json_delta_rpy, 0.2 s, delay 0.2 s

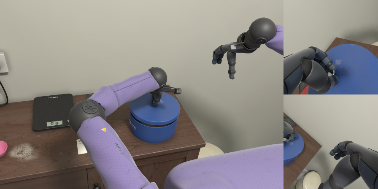R 562 -121 318, 0 0 -100, 100 0 0, 83, tips 17 -11 104, 26 92 107, 7 92 107. L 651 80 130, 1 0 -100, -95 30 -1, 11, tips 17 -29 104, 26 -55 106, 7 -55 106. Camera -135 405 784, 76 -26 -59, -27 -96 6

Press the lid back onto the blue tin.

{"right": {"position": {"x": 0.0, "y": 0.1, "z": 0.0}}, "left": {"position": {"x": -0.2, "y": 0.3, "z": -7.3}, "grip": 0.00}}
